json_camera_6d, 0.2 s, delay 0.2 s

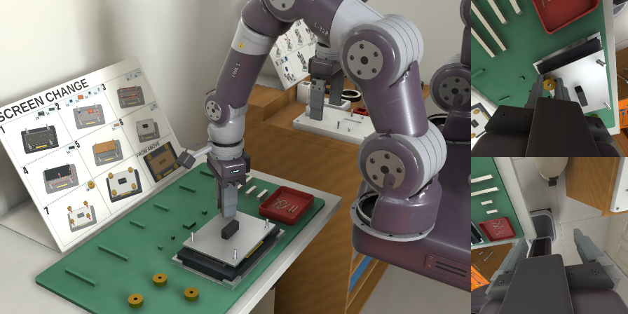R 212 -117 1307, -1 88 47, 54 -39 75, 94. L -19 101 1141, -1 88 47, 36 44 -82, 25. Base. Camera 682, 1 -88 -47
{"right": {"position": [0.212, -0.117, 1.307], "rotation": [-0.842, -0.256, 0.475, 0.540, -0.390, 0.746], "gripper": 0.094}, "left": {"position": [-0.019, 0.101, 1.141], "rotation": [0.932, -0.163, 0.324, 0.363, 0.438, -0.823], "gripper": 0.025}, "base": [0.000, 0.000, 0.000]}

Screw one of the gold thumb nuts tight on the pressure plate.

{"right": {"position": [0.211, -0.117, 1.307], "rotation": [-0.842, -0.255, 0.476, 0.540, -0.391, 0.746], "gripper": 0.094}, "left": {"position": [-0.019, 0.101, 1.141], "rotation": [0.993, -0.049, 0.106, 0.116, 0.462, -0.879], "gripper": 0.014}, "base": [0.000, 0.000, 0.000]}
